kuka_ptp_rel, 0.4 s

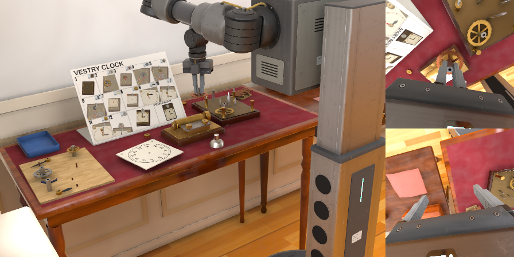R joints 111 53 -111 130 -79 7 165, 412 -336 228, 0 0 -100, 0 100 0, 110. L joints 99 12 -113 93 -68 8 -60, 530 108 152, 0 1 -100, -77 -64 0, 14. Torso joints 768. Base. Camera -939 1070 738, 78 -49 -39, -55 -83 -5

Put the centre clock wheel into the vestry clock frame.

R: PTP_REL {A1 0.02, A2 0.02, A3 0.01, A4 0.07, A5 -0.01, A6 0.00, A7 0.05}
L: PTP_REL {A1 -1.32, A2 -13.64, A3 1.25, A4 -13.95, A5 -1.40, A6 3.89, A7 0.60}
L: GRIP(0.0)
